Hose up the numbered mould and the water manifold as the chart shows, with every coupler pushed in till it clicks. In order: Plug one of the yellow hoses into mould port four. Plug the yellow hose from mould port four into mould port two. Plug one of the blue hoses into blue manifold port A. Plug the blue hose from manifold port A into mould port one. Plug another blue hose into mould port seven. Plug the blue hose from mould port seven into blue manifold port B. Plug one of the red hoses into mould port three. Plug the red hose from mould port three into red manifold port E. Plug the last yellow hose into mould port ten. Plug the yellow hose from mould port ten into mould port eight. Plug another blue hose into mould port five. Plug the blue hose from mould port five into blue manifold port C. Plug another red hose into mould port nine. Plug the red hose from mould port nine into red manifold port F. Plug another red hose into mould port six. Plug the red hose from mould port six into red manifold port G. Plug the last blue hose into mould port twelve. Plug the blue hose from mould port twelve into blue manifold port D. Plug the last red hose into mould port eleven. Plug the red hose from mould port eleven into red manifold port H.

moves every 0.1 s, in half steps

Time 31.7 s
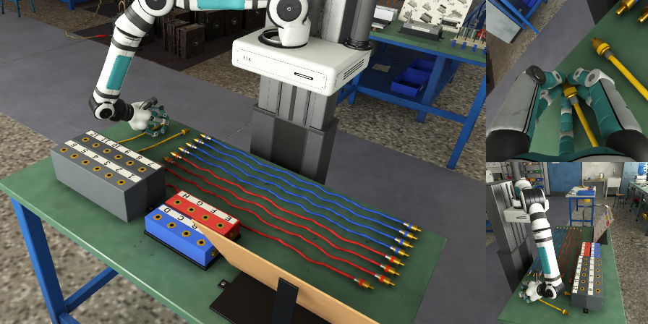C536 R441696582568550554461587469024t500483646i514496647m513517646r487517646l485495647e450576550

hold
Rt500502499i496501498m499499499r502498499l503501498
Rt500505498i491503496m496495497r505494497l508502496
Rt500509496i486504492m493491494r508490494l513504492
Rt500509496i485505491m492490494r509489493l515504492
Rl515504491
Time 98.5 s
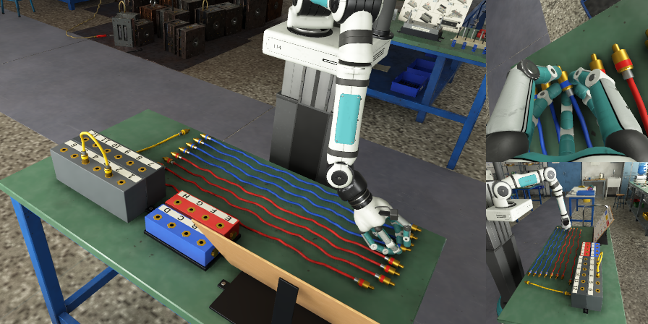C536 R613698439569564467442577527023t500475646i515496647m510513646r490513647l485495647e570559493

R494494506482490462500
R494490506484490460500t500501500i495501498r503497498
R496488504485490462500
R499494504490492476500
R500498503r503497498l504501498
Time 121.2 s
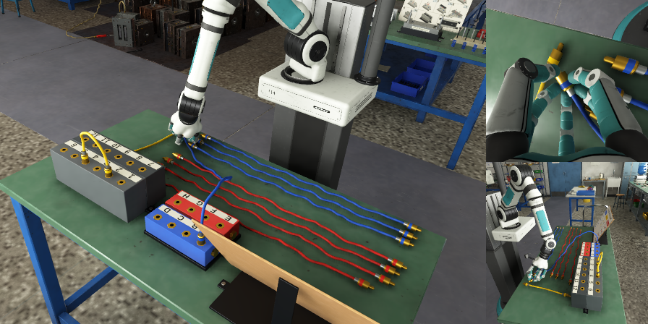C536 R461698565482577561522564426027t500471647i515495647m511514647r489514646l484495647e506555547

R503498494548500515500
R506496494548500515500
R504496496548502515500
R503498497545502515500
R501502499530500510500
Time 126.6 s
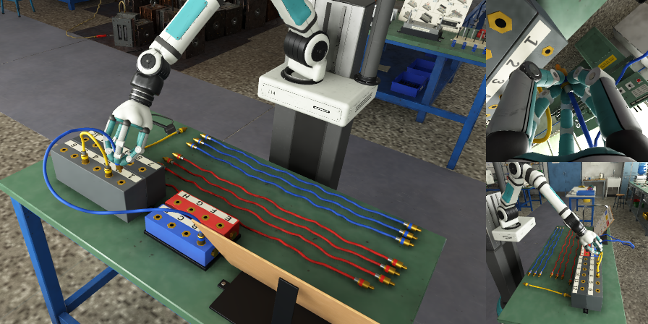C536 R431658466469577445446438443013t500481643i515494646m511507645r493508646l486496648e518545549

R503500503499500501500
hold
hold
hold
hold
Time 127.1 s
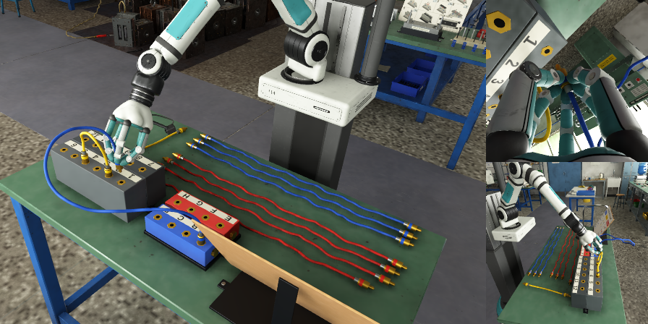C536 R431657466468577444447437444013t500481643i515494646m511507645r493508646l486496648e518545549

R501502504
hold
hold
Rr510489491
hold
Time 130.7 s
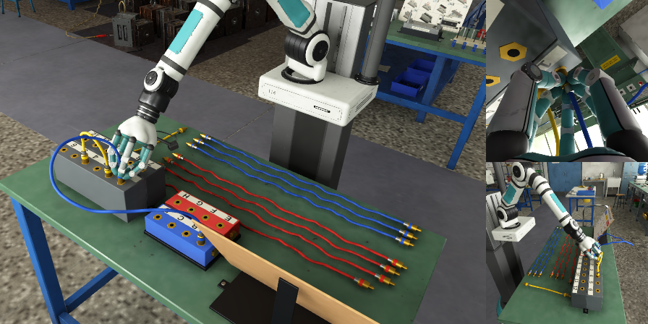C536 R432669466463576446451435442010t500483642i514494646m510506644r495508645l488498647e515549545

R503526503
hold
hold
hold
hold
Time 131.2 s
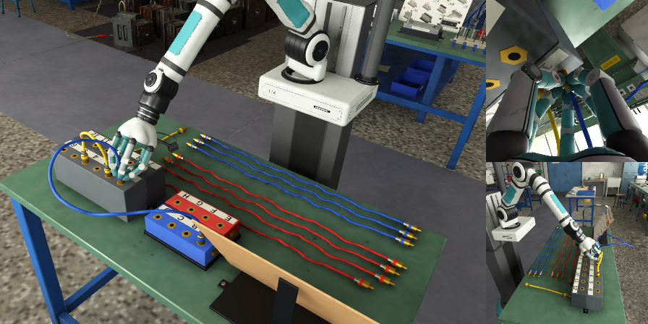C536 R432670466463576446451435442010t500483642i514494646m510506644r495509645l487498647e514550544

hold
R503514503
R503510503
R504504504
R504502504
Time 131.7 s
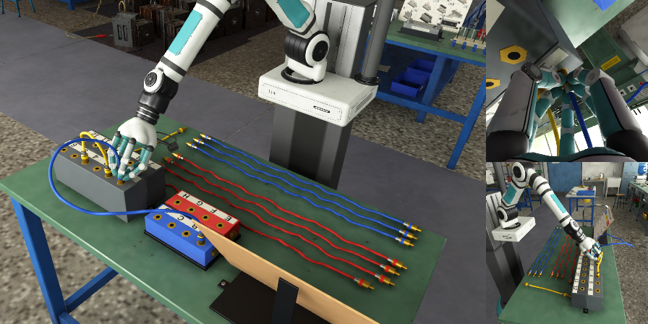C536 R432670466463576447451435441010t500483642i514494646m510506644r495508645l487498647e515550545

R504500504
R504498504
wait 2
Rt500519488i463514467m477475471r521470468l539510464
Rt500514493i472511478m482482481r515478479l530508476
Rt500503500i491505493m494498495r503495494l509501492
Rt500494504i506500500m504511502r493509501l493496499
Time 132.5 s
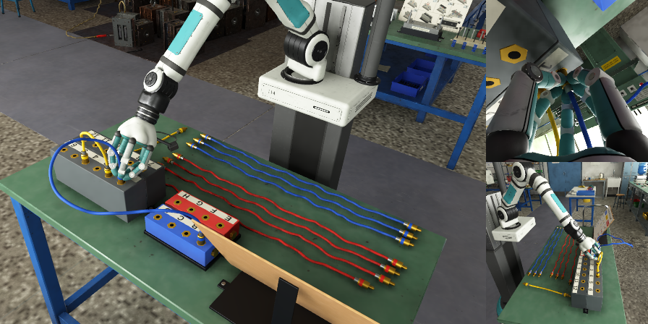C536 R432669466463577447451436441011t500483643i514494646m511506644r494509645l487497647e515549545

Rt500493504i509499500m505513502r492511501l490495499
R503498503t500492504i509498501m505513503r492511502l490494500
Rt500496502i506498501m502507502r495506502l494497501
Rt500499501i502499501m500502501r499502501l498499501
Rt500501500i499500500m499500500r500499500
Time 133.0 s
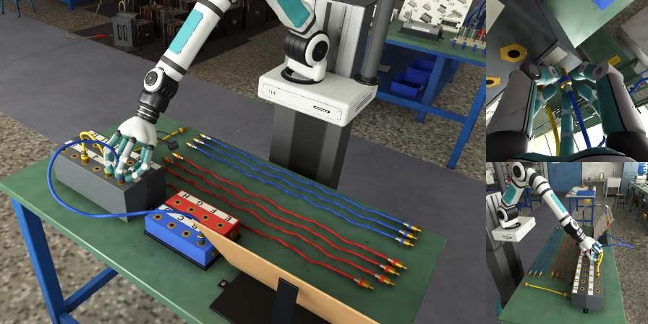C536 R432669466463576447451435441034t500475647i523492647m515520647r485520647l477492646e515549545

Rm499499500r501499500l501501500
hold
R501498504t500499500i501500500m500501500r499501500l499500500
R503474506t500495500i505499500m503504500r497504500l496499500
R508450509l495498500
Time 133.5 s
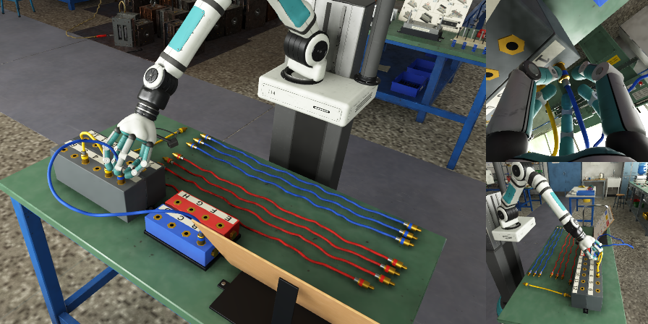C536 R432665466463576447451435441037t500473647i525492646m515521647r485521647l475492647e516548546

R528446529i504499500l496499500
R547458554i502499500
R564474580
R574486599
R579496610
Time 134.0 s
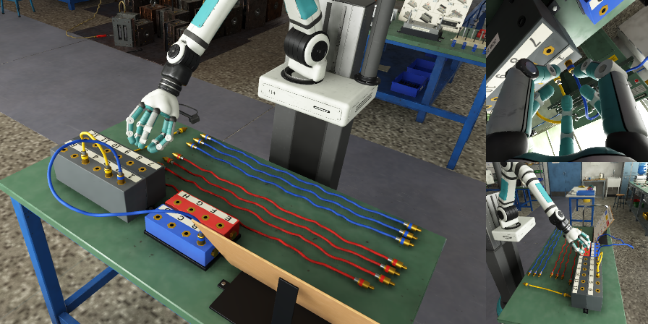C536 R447656485463576447451435442042t500471647i527491647m517523647r483523647l472491647e530536558

R580500614
R582502616
R579502616503496500500
R569510611514486503500
R555522605525474509500
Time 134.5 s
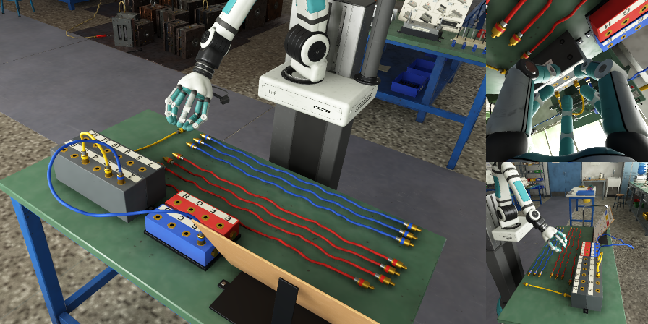C536 R467657515464578449457438434042t500471647i527491647m517523647r483523647l472491647e548529573

R536534588538460513500
R517542570548450515500
R503542555548446515500
R499540548544446511500
R501540547541448508500
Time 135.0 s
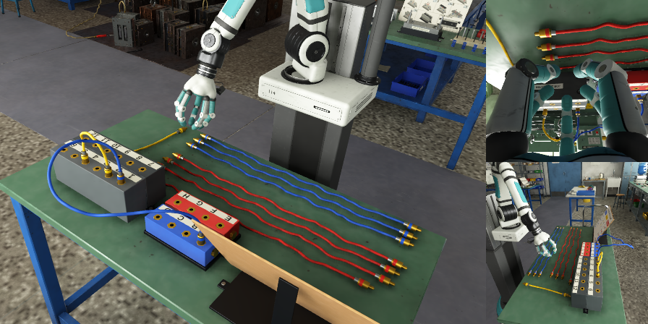C536 R471667532474591468502468405042t500471647i527491647m517523647r483523647l472491647e548529574

R501540547541448505500
R501540547540444503500
R502544548541438502500
R502548551542436498500
R501550552541434493500
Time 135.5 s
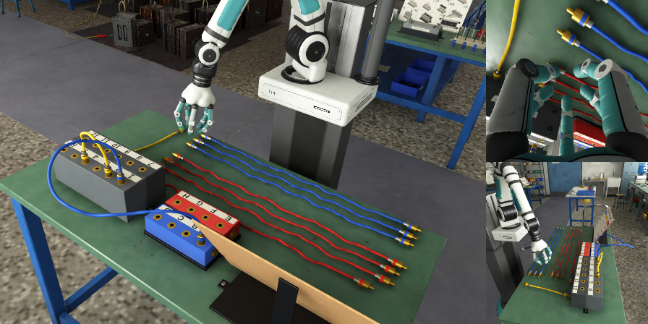C536 R471679545484598493555503417042t500471647i527491647m517523647r483523647l472491647e537531571

R501554552538436491500
R502558540528450492500
R501554524518470493500
R503534511509486497500
hold
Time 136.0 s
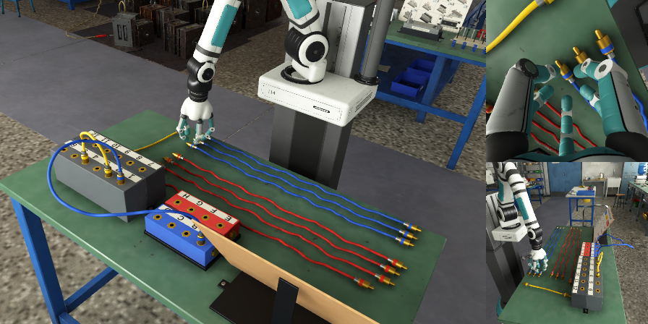C536 R472691552490599507580512441042t500471647i527491647m517523647r483523647l472491647e523538565

R501498501500500500500
hold
hold
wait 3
R499500501
hold
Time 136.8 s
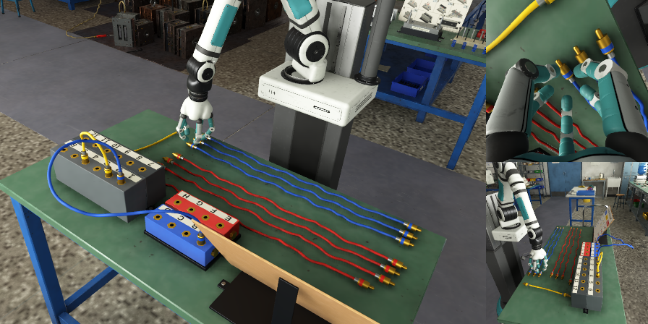C536 R471691552491599507579512440042t500471647i527491647m517523647r483523647l472491647e523538565

hold
R501502501
R503518500
R503532500
R501530501
R500520503
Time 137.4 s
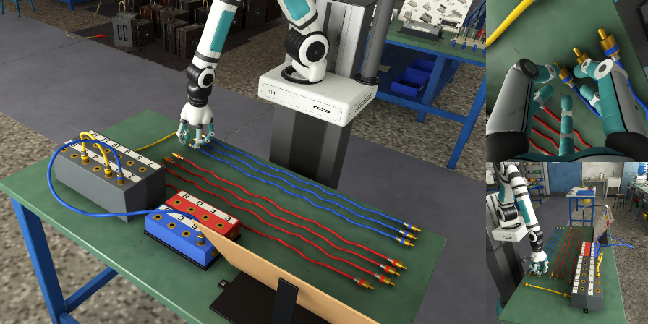C536 R472696552491599507579512440042t500471647i527491647m517523647r483523647l472491647e518540564

R500514503
R500512503
R500510503
R500508503
R499506504
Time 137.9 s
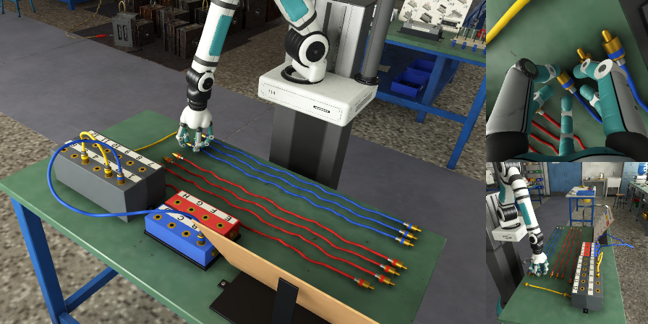C536 R471699552491599507579512440042t500471647i527491646m517523647r483523647l472491647e516542563

R500508506
hold
hold
R501502501
Rt500500499
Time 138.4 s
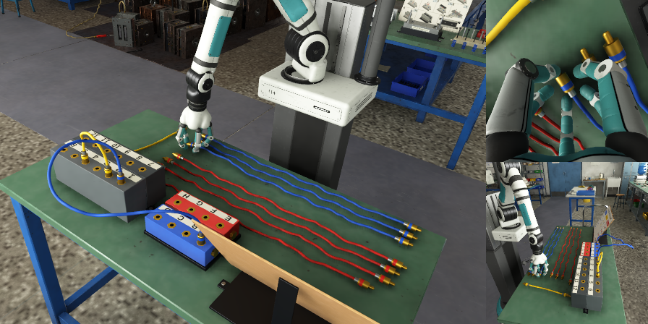C536 R471699552490599507579512440042t500471647i527491646m517523647r483523647l472491647e515543563

Ri499500501m498498500r501498500l502500500
R501502501499500501500i496501501m497496500r503495500l505501500
Rt500499501i496502500m497496500
Ri494502500m497495500r504495500l505502500
R501502501501500501500i494502500m496495500r504495500l505502500
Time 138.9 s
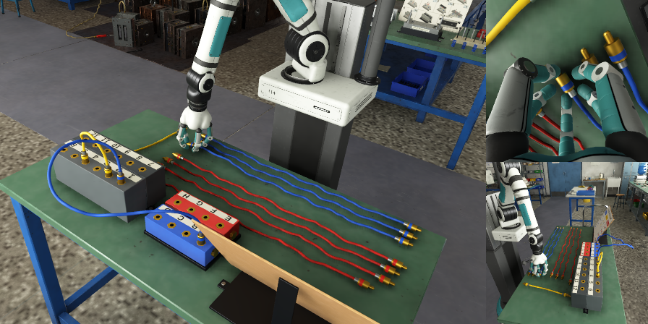C536 R471700552490599507579512440035t500471646i523492647m514519647r486519647l477492647e515543563

Rt500499500i495502500m496495500r504495500l505502500
R501502501501500501500i494502500m496495500r504495500l505502500
R504500501506500506500i494502499m496495499r504495499l505502499
R504500501508500511500i494502499m499499499r501499499l506502499
R506500500511500514500i494502499
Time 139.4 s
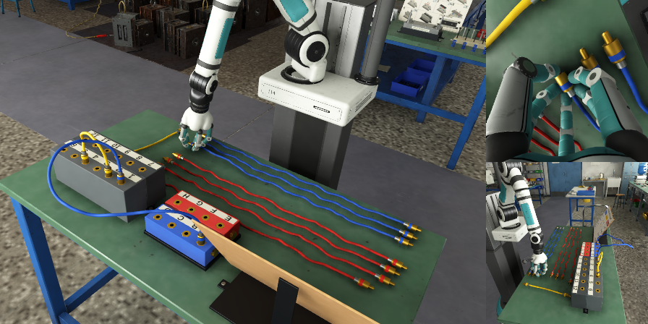C536 R471700552485598511579519441027t500470646i516495647m511514647r489513647l484495647e516543561

R504498499513500516500i499500499m498498499r502498499l501500500
R504498499512500519500t500502499i496501497m496496498r504496498l503500498
R504500501514500520500
R504500501515502521500
R507500499522502529500
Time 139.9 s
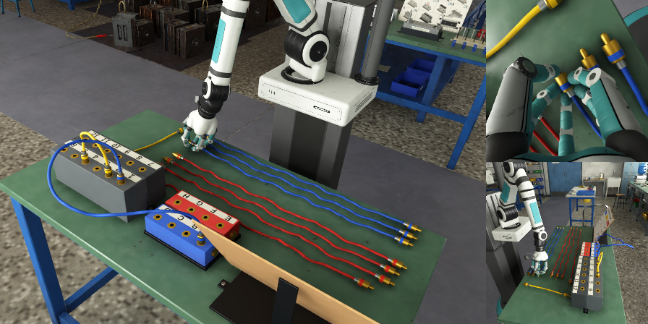C536 R471699552469592524574539445025t500471646i515495646m510513647r489513647l484495646e518543554

R507500496528500537500i497501499
R507500496529500541500
R507500499529500541500l502501499
R507498499529500541500
R507496499531500543500
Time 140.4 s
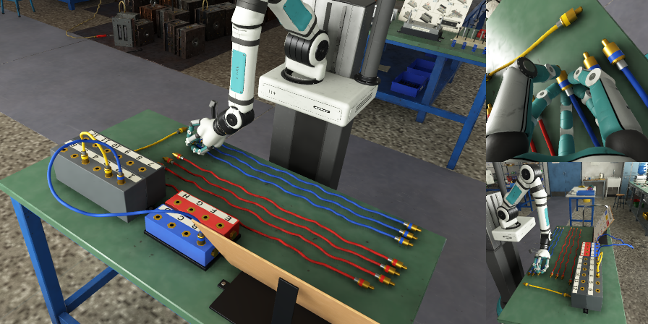C536 R472698551440566545552575460023t500472646i515495647m509512646r491512646l484495646e518555532

R506492497532500541500m498498499
R507490499529500539500
R504492501518500524500
Rl503501499
Rr502498499
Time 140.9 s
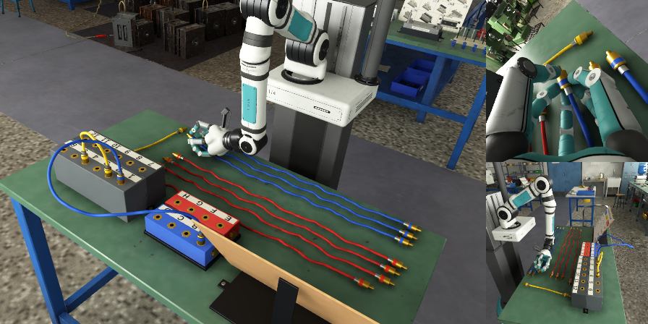C536 R473695551426538555530593477022t500472645i515495647m508511646r491511646l484495646e520569517

hold
hold
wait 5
Rt500501500i495502497m498497498r503497498l504502497
Rt500505499i490504495m495493496r506493495l509503495
Rt500509497i485505491m492489492r509489492l514505492
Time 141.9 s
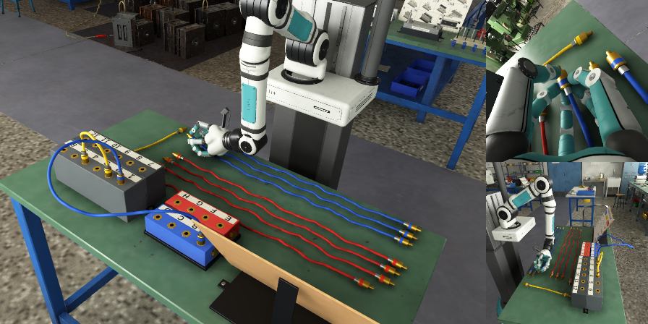C536 R473695551426538555530593477019t500474645i515495647m508510646r492510646l485495646e520569517

Ri485505491m491489492r509489492l514505492
hold
Ri485506491m492491493
R500496503499500499500
R500478503486502491500
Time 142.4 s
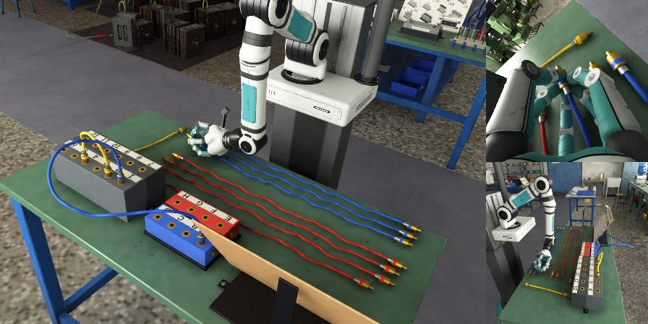C536 R473694551426538555531592477014t500478644i514494646m508508645r492509645l485495646e520568518

R500460503475502483500
R499452504471502476500
R497450500471502473500i485507490
R494452494468506470500
R490452484465508467500l514505491
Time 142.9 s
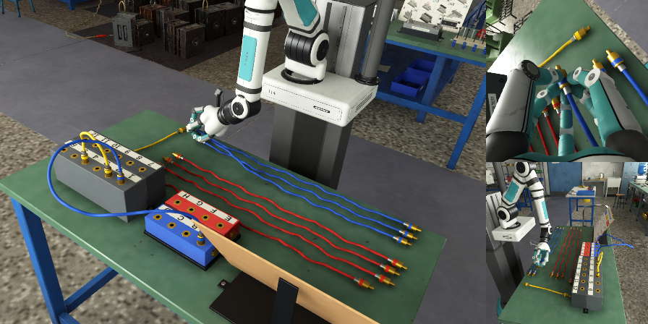C536 R473683550439566544548574453014t500478644i514494646m508508645r492509645l485495646e529543543

R486456474467508466500t500502499
R485464467469508466500
R485472464472508469500l514505492
R484476463474508470500
R484478463475508471500
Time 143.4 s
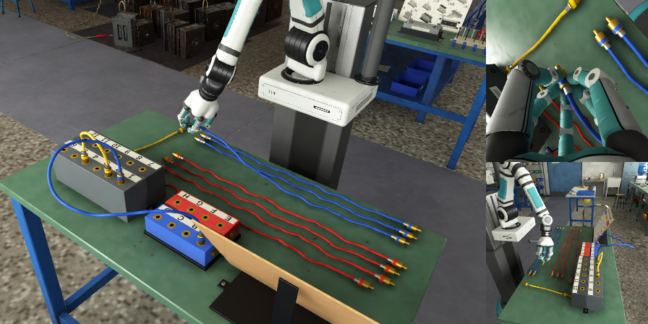C536 R470675540466591525561542432014t500478644i514495646m508508645r492509645l485495646e537533561

R484478460475510471500
R485478459474512470500m492492493
R484476457472512469500
R484474455471514467500r509491493
R482474450468514467500
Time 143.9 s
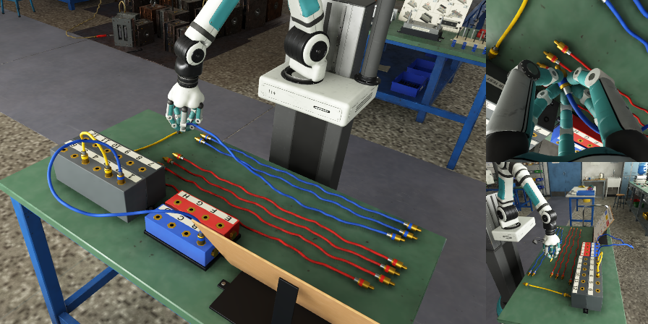C536 R465668528494600503559506419014t500478644i514495646m507509645r492509645l485495646e534533563

R482474450465514467500
R482474450464516468500r509491492
R484476449464516468500
R484476449462514470500
R478476443464512471500
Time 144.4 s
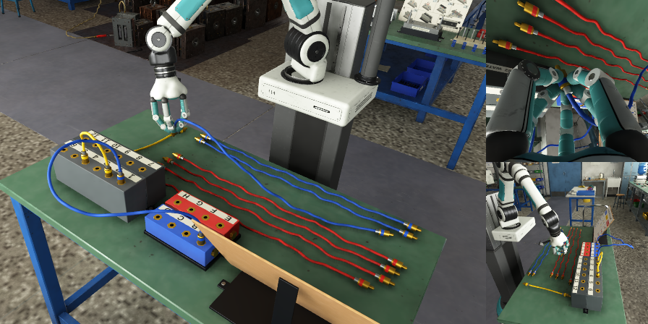C536 R460660512519593470543464417014t500478644i514494646m507509645r493509645l485495646e523538564

R474478436465510473500
R466488427469506480500
R459496426478504488500i485507490
R457502427486502497500
R459506432492502500500
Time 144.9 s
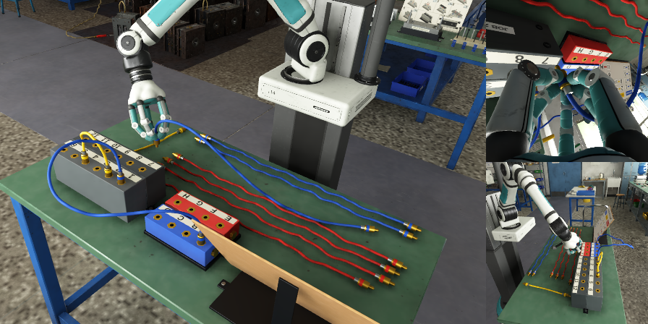C536 R450657492529580448533441427014t500478644i514494646m507509645r493509645l486495646e510547558

R463508439496502501500
R468508450497500503500i485508490
R483504471
hold
hold
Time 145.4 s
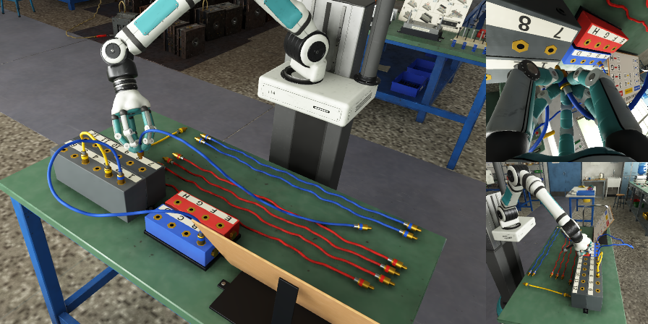C536 R442658481528580446534439428014t500478644i514495646m507509645r493509645l486495646e505553553

hold
R501500501
Rt500504498i484506491m492490493r509490493
R501506501499500499500
R501518501499500496500
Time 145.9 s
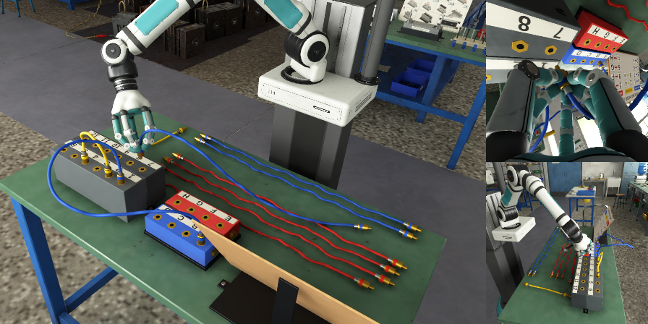C536 R442658481528579446533439428014t500478644i514495647m508508645r493508645l486495646e505554553

R501526501l515505492
R500528503499500496500
R501526501r509490492
R501520501m491490492
R504512501
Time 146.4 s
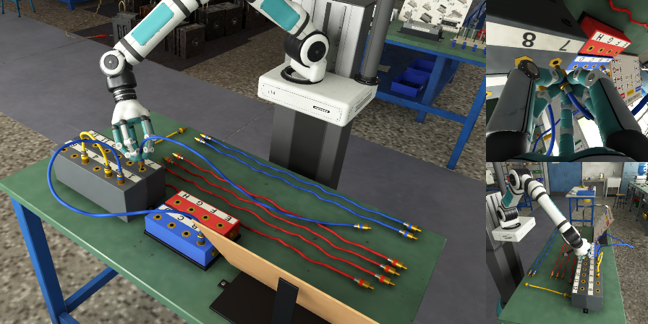C536 R442665481530578445531438428013t500478643i514494647m508508645r493508645l486495646e501558552

R503508503
R501510501
R501512501
R501510501
Ri483506490
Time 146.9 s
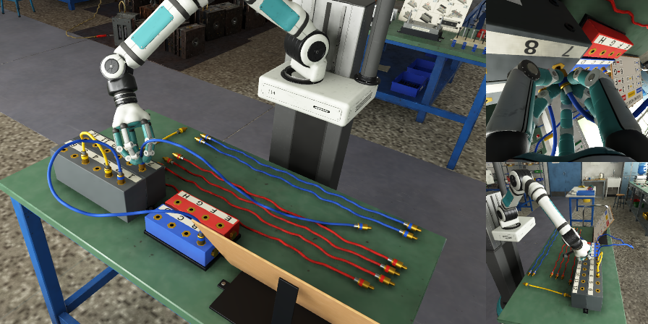C536 R442668481530578445532437429013t500479643i514495647m508508645r493508645l486495646e500559551

hold
hold
hold
Rt500511495i474509482m485482484r514482484l524508483
R501506501t500520489i463512469m479473472r521473471l534512471
R501510501500500503500t500521487i461513466m478471469r522471468l536513468
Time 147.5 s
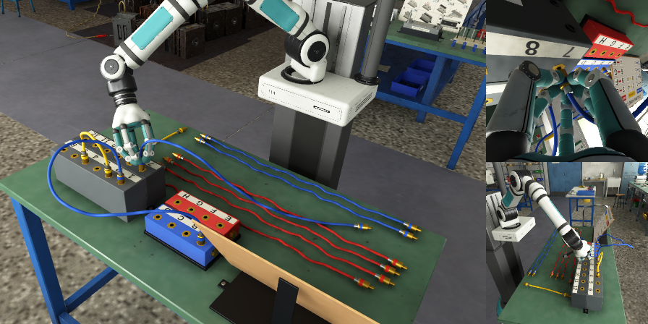C536 R442668481530578445532438428011t500480643i514495646m507508644r493508645l486495646e500559551

R503512500m478472469
R503514500i462512466m479472469l536512468
R503520500
R503524500r522471468
R503526500
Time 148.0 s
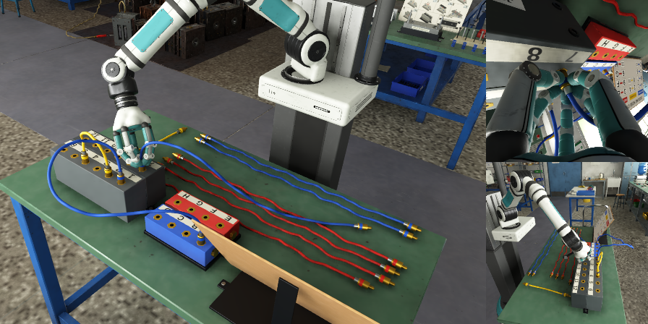C536 R442670481529578445532438429011t500481642i514496646m507508645r494508645l487496646e499560551

hold
R503520500
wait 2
R503514500
R503508500
R503504500
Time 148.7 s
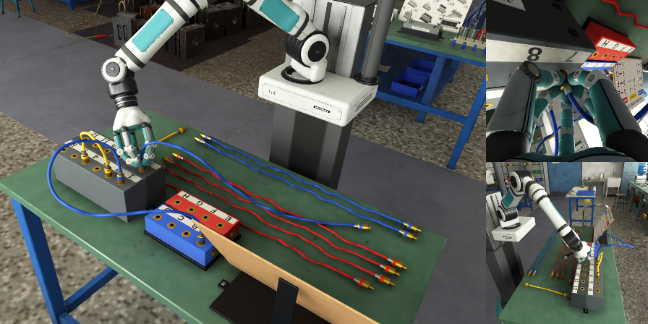C536 R442670481529578445532438428011t500481642i514496646m507508645r494508645l487496646e500560551

R503500500
R501498501
R501496501
hold
Rt500520487i462513465r521472469
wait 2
Rt500511494i478508485m488485487r512484487l521507486
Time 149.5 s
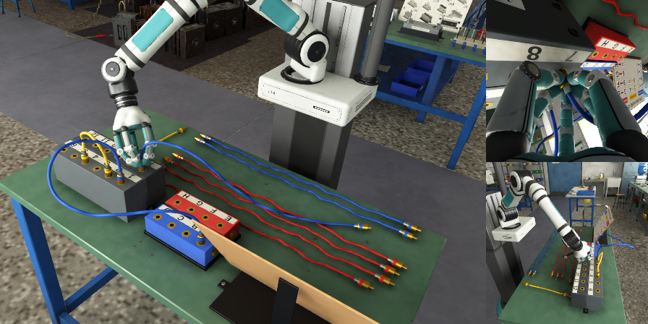C536 R442670481529579446532438428010t500481643i514495647m507508644r494508645l487495646e500559551

Rt500499500i499500500m500499500r500499500l501500500
Ri501500500m500501500r500501500l499500500
hold
Rt500500499m500500499r500501499
Ri499500499m500500499l500500499
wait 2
Ri499501499
Rm499500499
R504500501i499501498
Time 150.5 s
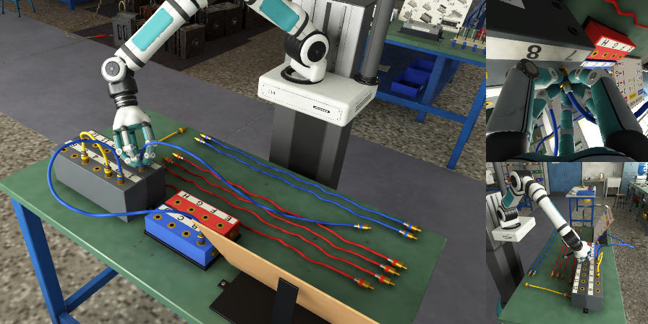C536 R442669481529578445532438429015t500478642i517494647m508510645r492509645l484495646e500559551

hold
Rt500500501i498500499
hold
hold
R503472503t500496500i502499500m502503500r498503500l497499500
R500448508t500489502i509497500m507510501r494509501l490497500
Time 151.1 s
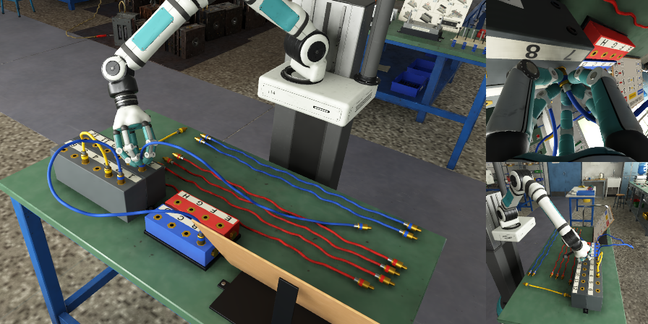C536 R442667481529578445532438428017t500477644i516494646m508510644r492510645l484494646e501558551

R490444532t500487503i513496500m509514502r491512502l487496501
R485456559t500492503i510497501m509514502r493511502l491497501
R504468585t500498501m506511501r495507501
R534482604m502503501l499500500
R562490610t500502500m499499500
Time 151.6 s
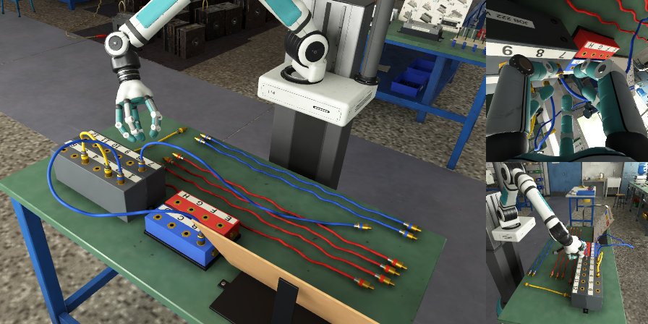C536 R443657498529578445532438429047t500466646i528491647m519526646r483523647l473491647e506549561

R579494604501502499500t500502500m498497500
R601502575509512492500t500503500
R620512537519522485500t500503500
R630520490526534481500t500503500
R632524458531542478500
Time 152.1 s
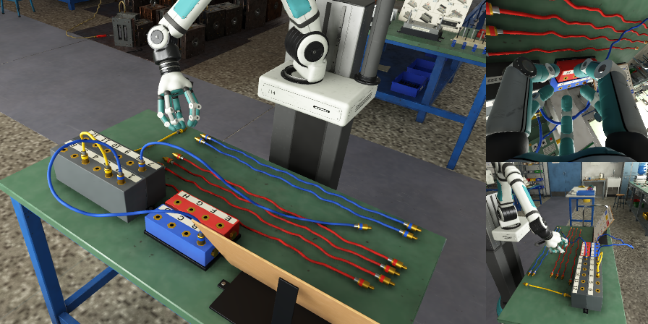C536 R471658513527582449514444418043t500470646i528491647m517524646r483523647l473491647e525536568

R632526444531546478500
R634524442531548478500
R632524444530550479500
R631526445529550481500
R627526447526550483500
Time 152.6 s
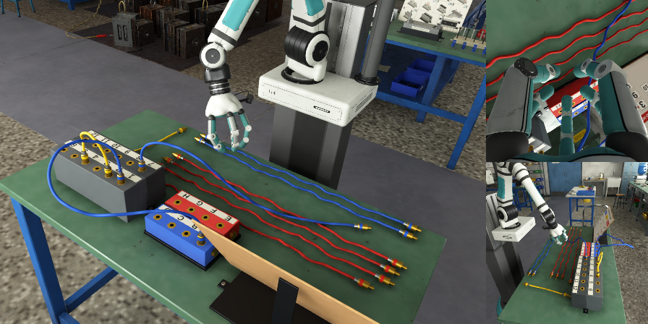C536 R506666497524590463465472411042t500471646i528491647m517524646r483523647l472491647e543531564

R621524446526548486500
R614522451524546488500
R608520453521544488500
R604520455520542489500
R600518456520540492500
